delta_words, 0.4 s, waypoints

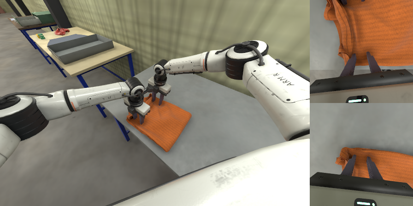R 15 516 467, -7 100 6, 80 9 -60, 41. L -95 517 326, -6 100 6, 80 9 -60, 41. Base. Head -17 49. Camera 1339, 0 75 66, 100 0 0

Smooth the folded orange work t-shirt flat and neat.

R left 2 down 5 away 1 tipnear 1 tipright 1 open 1 L left 2 down 5 away 1 tipnear 1 open 1 B500500500 E500500
